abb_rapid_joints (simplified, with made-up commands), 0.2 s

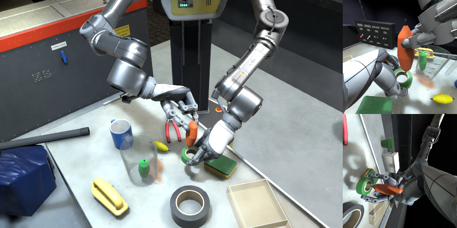R joints 66 38 -42 67 112 -65 -119, 814 -95 219, 62 47 -63, -61 79 -1, 8, tips 16 34 134, 16 68 135, 7 47 73, -11 44 65. L joints 74 16 -70 45 102 -31 19, 827 -89 96, -17 -59 -79, -94 34 -5, 40, tips 12 -11 134, 17 -86 135, 7 -48 67, -11 -46 60. Torso joints 712. Camera 1418 -155 796, -75 1 -66, 5 100 -5
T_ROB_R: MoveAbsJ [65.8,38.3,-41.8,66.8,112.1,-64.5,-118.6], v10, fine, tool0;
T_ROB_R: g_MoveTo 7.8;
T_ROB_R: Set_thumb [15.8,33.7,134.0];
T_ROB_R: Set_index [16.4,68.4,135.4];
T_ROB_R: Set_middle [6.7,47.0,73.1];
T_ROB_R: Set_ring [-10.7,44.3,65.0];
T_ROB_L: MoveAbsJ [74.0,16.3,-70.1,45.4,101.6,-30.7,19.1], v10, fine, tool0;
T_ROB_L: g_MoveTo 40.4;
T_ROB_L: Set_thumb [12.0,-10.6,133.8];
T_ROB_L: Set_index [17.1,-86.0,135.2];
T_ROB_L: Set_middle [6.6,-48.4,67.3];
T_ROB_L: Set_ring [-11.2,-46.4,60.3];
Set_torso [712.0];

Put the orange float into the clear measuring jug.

T_ROB_R: MoveAbsJ [66.3,39.5,-42.4,68.1,111.4,-64.0,-115.1], v50, fine, tool0;
T_ROB_R: g_MoveTo 0.0;
T_ROB_R: Set_thumb [14.8,37.3,133.0];
T_ROB_R: Set_index [17.4,63.6,134.2];
T_ROB_R: Set_middle [6.4,47.2,73.6];
T_ROB_R: Set_ring [-10.7,44.3,66.0];
T_ROB_L: MoveAbsJ [74.0,16.4,-70.1,45.5,101.6,-30.7,19.3], v10, fine, tool0;
T_ROB_L: g_MoveTo 25.2;
T_ROB_L: Set_thumb [13.1,-24.7,132.9];
T_ROB_L: Set_index [17.9,-72.3,133.8];
T_ROB_L: Set_middle [6.6,-48.1,68.3];
T_ROB_L: Set_ring [-11.2,-46.4,60.2];
